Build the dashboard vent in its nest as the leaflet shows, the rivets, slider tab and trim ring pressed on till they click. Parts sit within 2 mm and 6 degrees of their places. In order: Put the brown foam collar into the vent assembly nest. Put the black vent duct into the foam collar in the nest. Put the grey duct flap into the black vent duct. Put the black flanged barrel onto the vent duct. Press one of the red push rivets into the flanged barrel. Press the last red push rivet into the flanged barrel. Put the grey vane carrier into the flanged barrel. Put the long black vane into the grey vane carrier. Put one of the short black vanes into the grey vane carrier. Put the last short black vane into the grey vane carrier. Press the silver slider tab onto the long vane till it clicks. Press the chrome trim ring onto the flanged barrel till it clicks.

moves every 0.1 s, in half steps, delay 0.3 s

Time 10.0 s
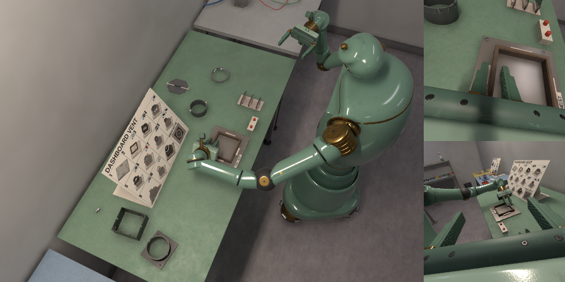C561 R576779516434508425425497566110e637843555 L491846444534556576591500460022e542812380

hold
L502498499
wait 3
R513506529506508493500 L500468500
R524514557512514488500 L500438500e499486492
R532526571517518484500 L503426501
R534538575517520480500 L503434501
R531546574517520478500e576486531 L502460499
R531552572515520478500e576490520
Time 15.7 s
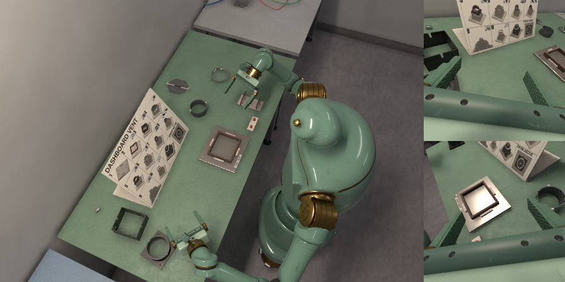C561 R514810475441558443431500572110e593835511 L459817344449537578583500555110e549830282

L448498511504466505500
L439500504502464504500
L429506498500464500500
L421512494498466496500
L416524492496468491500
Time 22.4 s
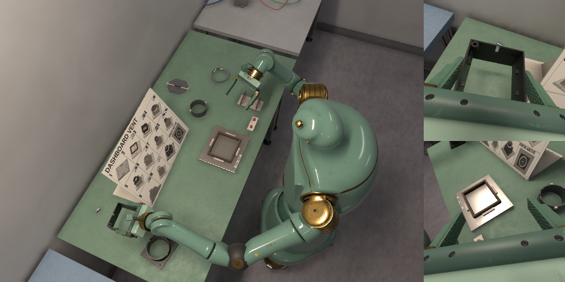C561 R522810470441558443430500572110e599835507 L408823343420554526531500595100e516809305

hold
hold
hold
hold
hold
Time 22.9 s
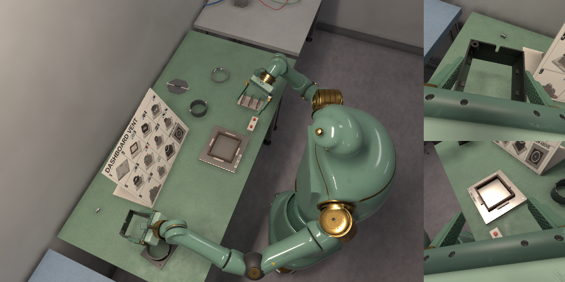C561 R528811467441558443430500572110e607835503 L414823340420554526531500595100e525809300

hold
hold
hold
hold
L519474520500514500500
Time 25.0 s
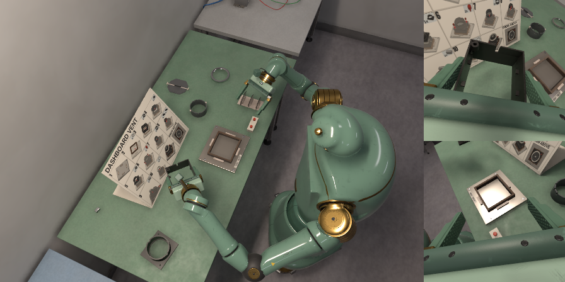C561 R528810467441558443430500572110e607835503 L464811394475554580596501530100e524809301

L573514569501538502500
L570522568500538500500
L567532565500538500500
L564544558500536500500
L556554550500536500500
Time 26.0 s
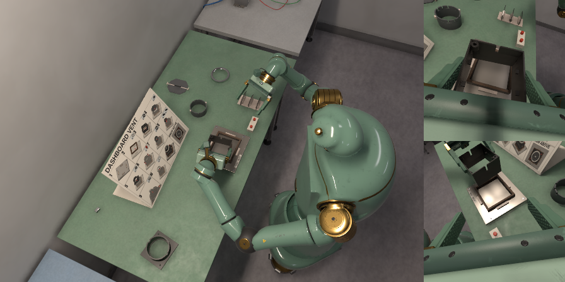C561 R528810467441558443430500572110e607835503 L497828425530554579593500464100e522813325

hold
L510502524
L518508547500502500500
L520510552
L517510545
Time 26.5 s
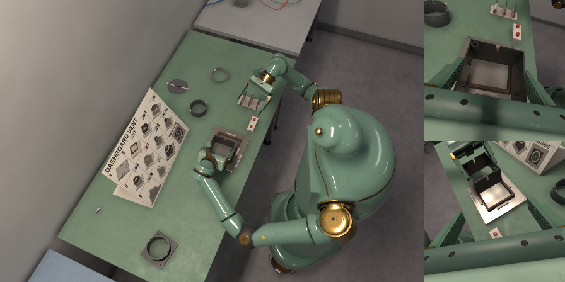C561 R528810467441558443430500572110e607835503 L498831427533554577592500460100e522814327

L514510533500500500500
L511508526
L506504515
hold
hold
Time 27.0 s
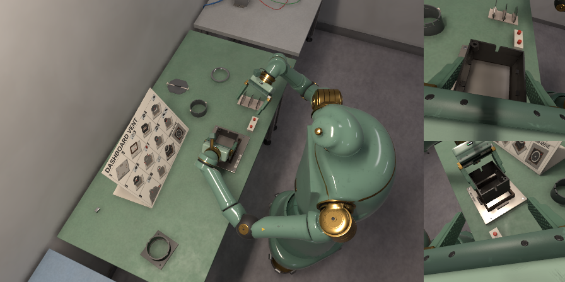C561 R528810467441558443430500572110e607835503 L503834439535554577591500459100e523814337

hold
L502500499
L501504497498500501500
L501508497
L501512497
L502516499
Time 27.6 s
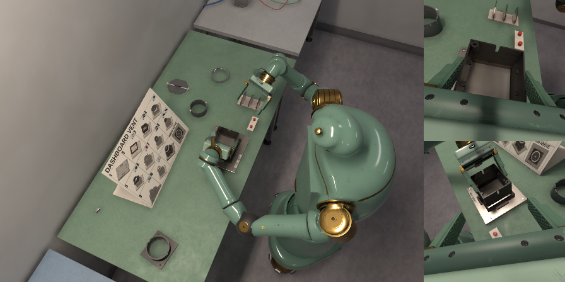C561 R528810467441558443430500572110e607835503 L504835440534554577591500459100e523815337

L500516500
L500516500
L502516499
hold
hold
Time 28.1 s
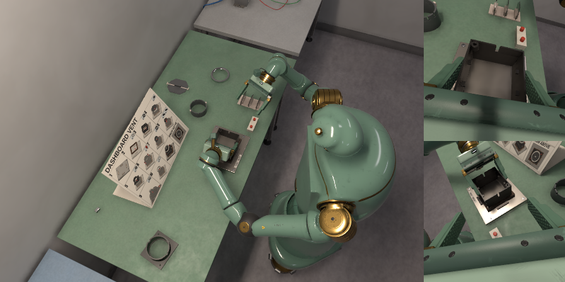C561 R528810467441558443430500572110e607835503 L504839440534555576591500459100e524816337

L500500500
hold
L500500500500500500514
hold
hold
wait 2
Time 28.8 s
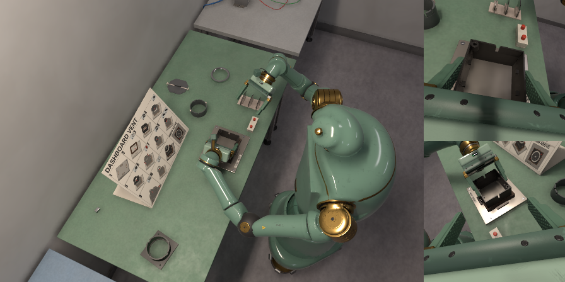C561 R528810467441558443430500572110e607835503 L504840440535554577591500459110e524817337

hold
R490468507495514504500 L502466499e496492500
R480438515493526509460 L503434492500498500500e489482489
R472428521492532512460 L503440457498490501500e492494447
R463430526492534512460 L508458421498480501500
R452436531492532512475 L509468405500476500500
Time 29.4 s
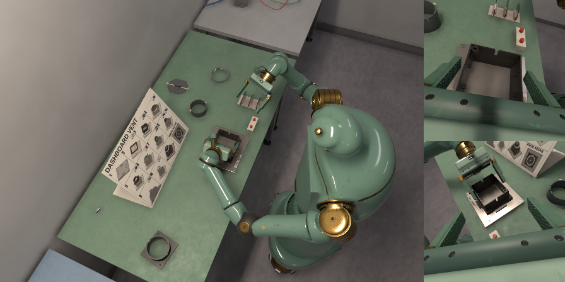C561 R526804468434554448438500578110e603834504 L504833439534554577592500460110e523815336

R447444538495532513500 L510470402500476500500
R440456547495534513500 L511472404499476498500
R433466552495534513500e466490502 L513474403499476498500
R427474557497534512500e464496496 L511476399499476498500
R423482559498534512500e468494496 L510478400500476500500
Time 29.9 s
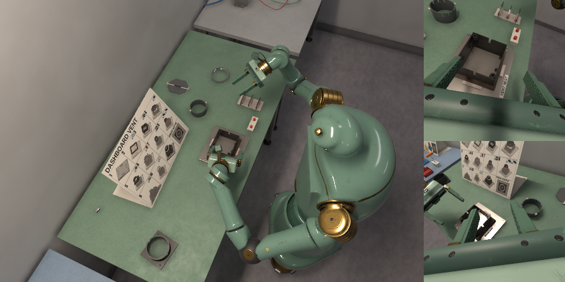C561 R511787480414542471468500595055e592828508 L506823412514555582599500483110e526818309

R420490562498534512500e482482508 L510480400500476500500
R417494566499534509500e491470519 L511482399499476498500
R415498567501532508500e489458524 L511482399497476499500e564486416
R417502566501530506500e483458522 L510482400497476499500e569478418
R419512565500526504500e470472506 L510484400499476498500
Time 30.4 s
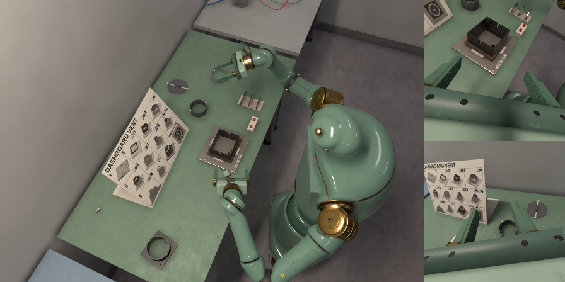C561 R488783498406533499499500600055e585822510 L508817385494556583600500508110e539816282

R421524564501522502500e462482497 L509486398500476500500
R424542556501520497500e470476502 L510486396500476500500
R434554550500518496500e483464512 L510488400499476498500
R455554537498512496500e494470511 L509492420499480498500
R472552525498508496500e499480507 L510494441497488499500e572356459
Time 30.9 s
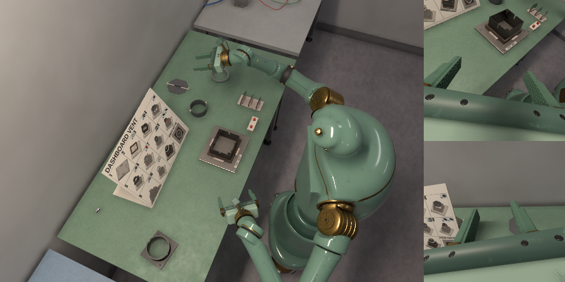C561 R468788513407532519520500598055e577813513 L511813359476556579596500529110e562805259

R479548518500506496500e498484505 L508496453497492499500e556310483
R478548516499506494500e495486504 L503496446500488500500e555332502
R477566516497506493500e492490501 L503496431500482500500
R476584519498506490500e488494497 L505494411500476500500
R481596517496506486500e485506489 L510496415500478500500
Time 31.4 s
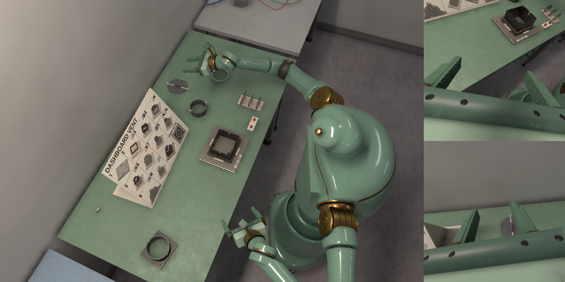C561 R459802521411536527529500596055e576807515 L513811342466557575591500541110e581765250

R484602513496504486500e480520483 L508498431500484500500
R485604511494504485500 L504502459499492498500
R488602507494504485500 L503502486499498498500
R493586505496502486500
R497566503498502490500
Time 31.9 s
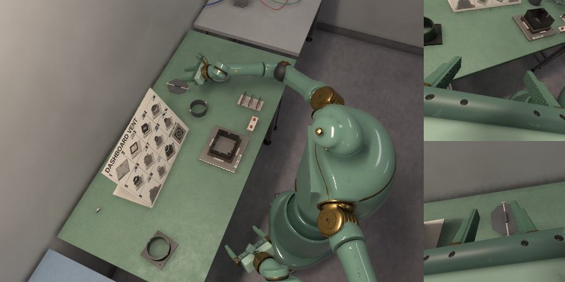C561 R453830526418549529534500594055e571810511 L514810322454557568583500556110e600756253

R501536502498502494500
R502514499
hold
hold
hold
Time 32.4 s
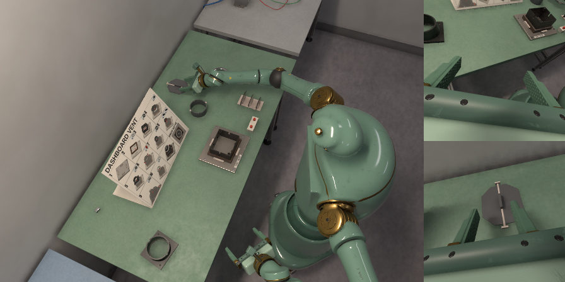C561 R453843527421554529535500594055e568814507 L514810322454557568583500556110e600756253

hold
hold
R501496502
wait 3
R476506515502500499475
R452512531
R452514529502502499500
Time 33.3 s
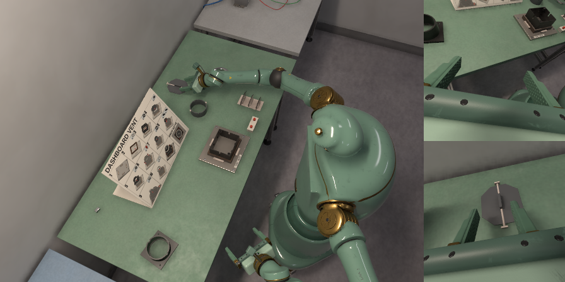C561 R453842527421554529535500594055e568814508 L514810322454558568583500556110e600756253

R466516521
R483522512
R497528503
R501518502
R501506502
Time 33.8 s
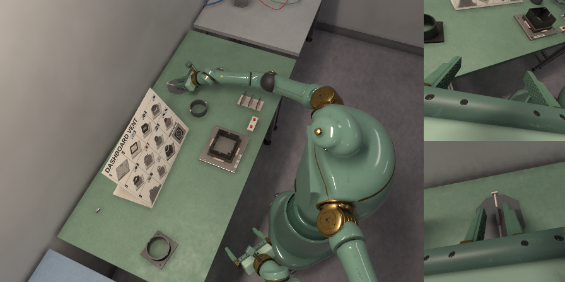C561 R443846533422555530536499593030e556812499 L514810322454558568583500556110e600756253

hold
R502500499500500500470
hold
hold
hold
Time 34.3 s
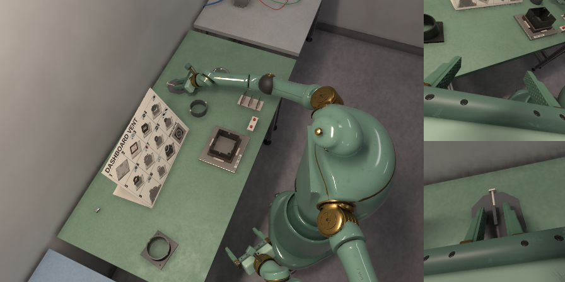C561 R443850533422555531536499593030e556813498 L514810322454557568583500556110e600756253

R500496500
R500484500
R502468499
R502454499
R500450500
R500468500
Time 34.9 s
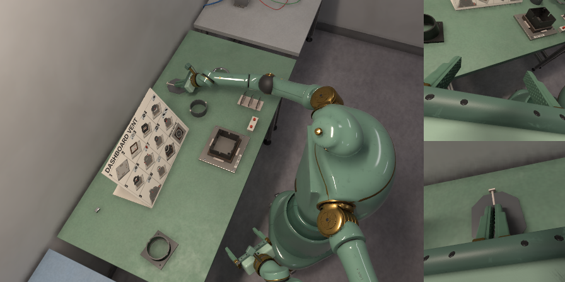C561 R443847533422555531536499593005e556812500 L514810322454558568583500556110e600756253

hold
R500496500
hold
R503494497500498500500
R514476477500486500500
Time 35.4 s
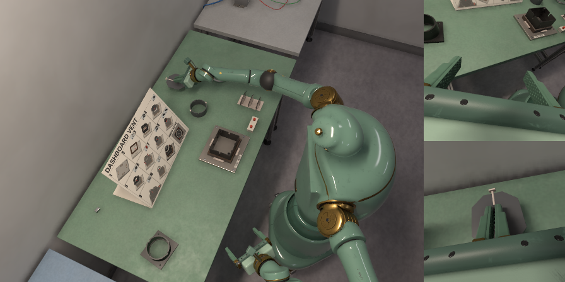C561 R443840533422555530536499593005e557810501 L514810322454558568583500556110e600756253

R528458453500474500500
R540454435500466500500
R546460424498462501500
R551468420497460499500
R552476417499460498500
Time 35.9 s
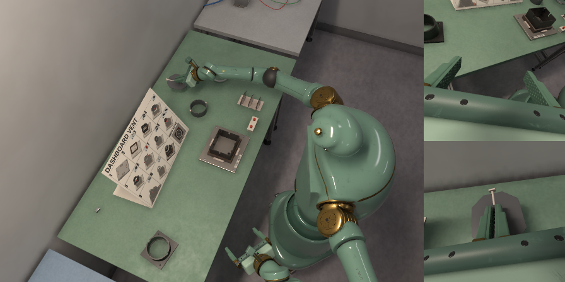C561 R448832524418554518520499598005e565808508 L514810322454557568583500556110e600756253

R553482416500460500500
R555488414498460501500
R555492414497460499500
R555494416499462498500
R557496415500462500500
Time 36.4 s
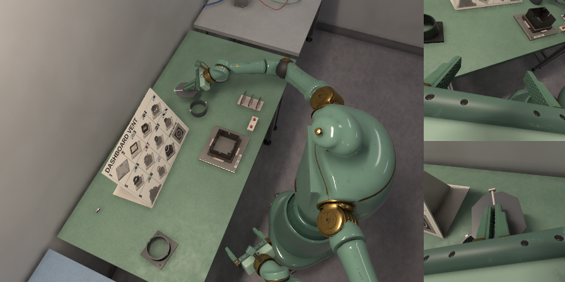C561 R461826502417554487484499599005e578805517 L514810322454557568583500556110e600756253

R556496413498460501500
R557498415497460499500
R558498417499460498500
R558500417500462500500
R560500416500462500500
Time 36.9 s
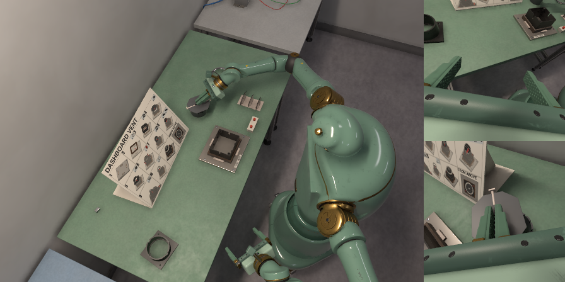C561 R476825478427554459451499587005e586802520 L514810322454557568583500556110e600756253

R560502416499460498500
R561504418497460499500
R559506418498462501500
R558506421500462500500
R553510430500464500500
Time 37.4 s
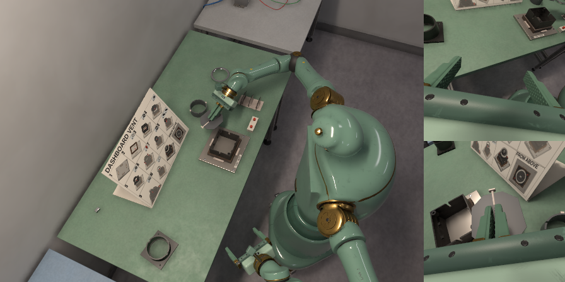C561 R492826455446555436423500564005e587803520 L514810322454558568583500556110e600756253

R545512442500470500500
R525506467499484498500
R509500490
R502500499500498500500
R500500500
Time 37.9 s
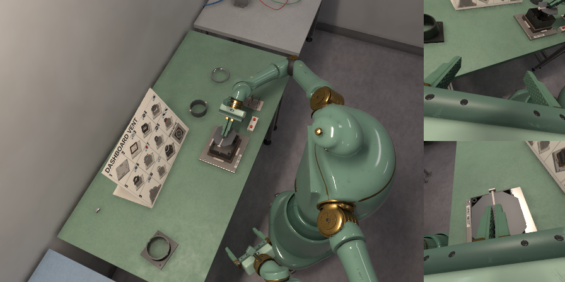C561 R503828439466555424409500541005e584806518 L514810322454558568583500556110e600756253

hold
hold
hold
R502500499
hold
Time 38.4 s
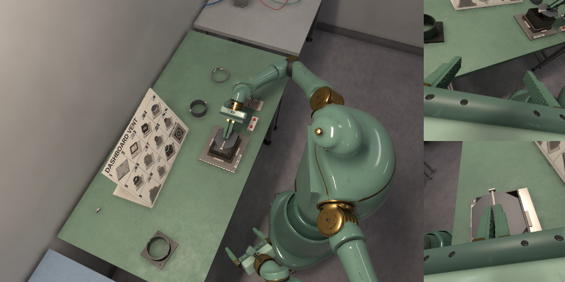C561 R504829438467555423408500540005e583807518 L514810322454557568583500556110e600756253

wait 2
R492514492498502501500
R485526485498504501500
R488526488498504501500
R496520495
R500516500
R503516501
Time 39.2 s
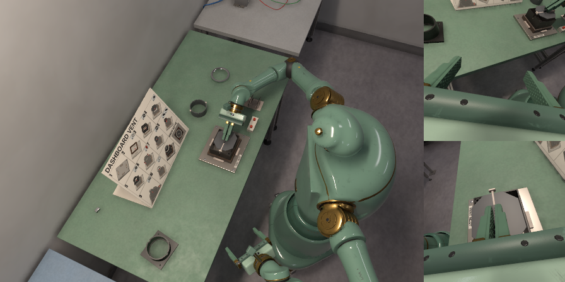C561 R502832436466554423409500541005e582810516 L514810322454558568583500556110e600756253

R502518499
R500516500
hold
hold
hold
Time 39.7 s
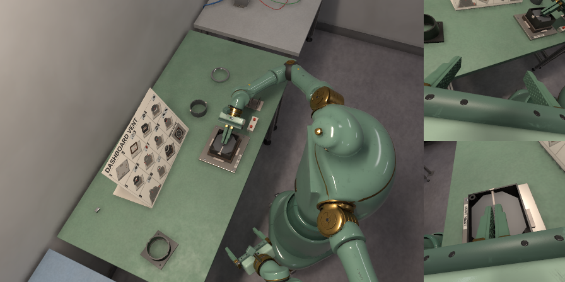C561 R501838436465554423409500542005e583812515 L514810322454558568583500556110e600756253

hold
R500502500500500500515
hold
hold
hold
R502498499
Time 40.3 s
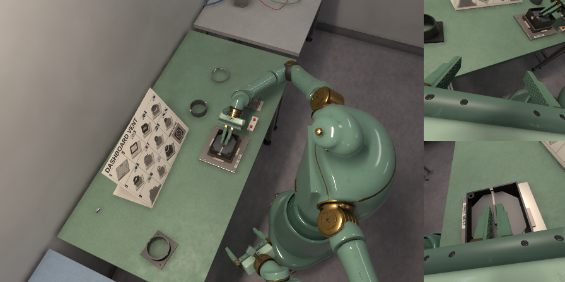C561 R501838436465554424409500542020e582812515 L514810322454557568583500556110e600756253

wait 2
R503470501
R508442508500502500500
R522434526502510499500
R538438543502518499500
R549444553502520499500
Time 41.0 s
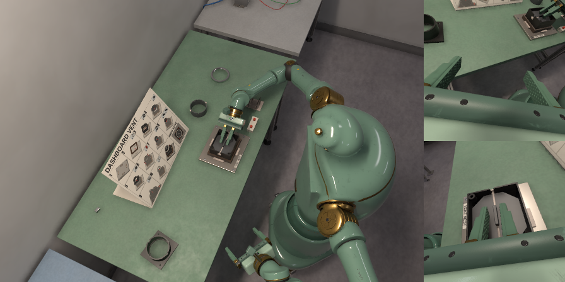C561 R502834436465554424409500542020e583809517 L514810322454558568583500556110e600756253

R551450559501520497500
R552456561501520497500
R556460559501518497500e588348504
R556466559502518499500e591356485
R553472562500520500500e592394472
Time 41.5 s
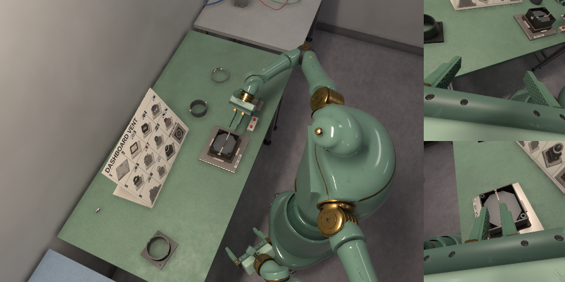C561 R515817451451556433419500559020e603783525 L514810322454557568583500556110e600756253

R548484556499518498500e583438471
R538494543499512498500
R521500524500506500500
hold
R500500500
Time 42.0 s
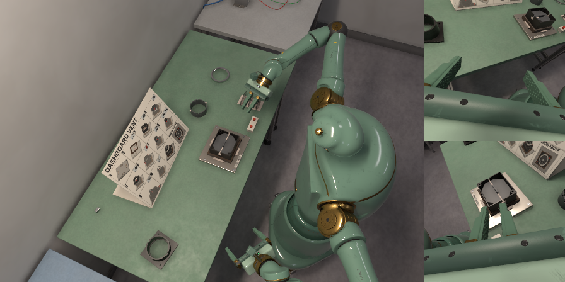C561 R528811466441557442430500572020e626758519 L514810322454557568583500556110e600756253

hold
B500501499
B501507490
B504519475
B506531459
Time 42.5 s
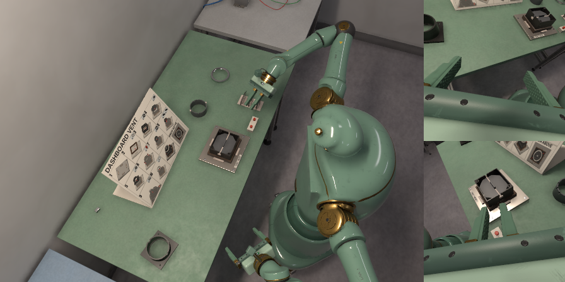C561 R529811467441557443431500572020e628758518 L514810322454557568583500556110e600756252

B508540446
B510546438
B511546437
B510543442
B508536452
